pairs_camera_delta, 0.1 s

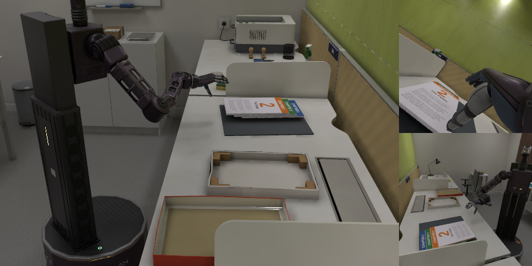R 87 -212 1982, 66 54 53, 71 -66 -22, 81, tips 13 -10 103, 18 89 104, 4 89 105, -10 90 102, -23 85 87. Base. Camera 812, -1 -91 -42

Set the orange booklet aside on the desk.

position x=+0 y=+6 z=+21 rotation rx=-1.3 ry=+4.3 rz=-0.8 grip=-4 thumb thumb_x=+0 thumb_y=+7 thumb_z=+1 index index_x=+0 index_y=-8 index_z=+1 middle middle_x=+0 middle_y=-8 middle_z=+0 ring ring_x=+0 ring_y=-8 ring_z=+0 little little_x=+0 little_y=-8 little_z=+4 | base forward=+0 left=+0 turn_left=+0.0
